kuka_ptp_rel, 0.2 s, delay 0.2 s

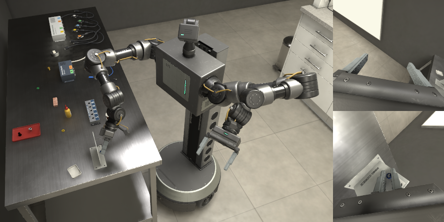R joints 102 7 -113 100 -51 -33 -143, 619 11 92, 63 26 -73, 41 69 60, 15. L joints 41 129 -22 144 -42 -17 -34, 397 516 372, 87 21 -44, 23 -97 -2, 110. Torso joints 702. Base. Camera 962 913 1291, -46 -54 -70, -77 64 1

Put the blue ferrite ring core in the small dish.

R: PTP_REL {A1 0.83, A2 -0.60, A3 0.70, A4 2.17, A5 -2.13, A6 -0.41, A7 3.17}
R: GRIP(0.5)
L: PTP_REL {A1 0.20, A2 0.02, A3 -0.13, A4 0.01, A5 0.00, A6 0.06, A7 -0.06}
